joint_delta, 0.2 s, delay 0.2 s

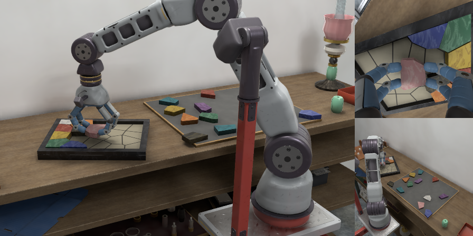R joints -51 23 93 -1 64 4, 670 431 47, 0 -1 -100, 67 74 0, 39, tips 19 -29 131, 18 26 130, -18 30 132, -18 -32 132. Torso joints 176. Camera -587 785 620, 83 -41 -38, -44 -90 1

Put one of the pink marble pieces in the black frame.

R494506503502488471485t500509497i500485495m500484494r500519493
